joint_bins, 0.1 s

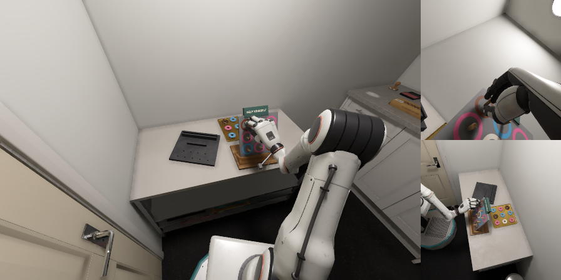R joints 17 35 120 -17 -102 39, 726 37 237, 82 38 -42, 27 38 89, 16, tips 21 48 177, 34 86 178, 9 86 178, -14 57 93, -31 55 85. Torso joints 529. Base. Head 8 45. Camera 23 167 799, 71 10 -70, 13 -99 0

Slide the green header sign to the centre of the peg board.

129 126 130 128 127 128 30 128 128 128 128 128 128 128 128 128 128 128 128 128 128 128 128 128 128 128 128 128
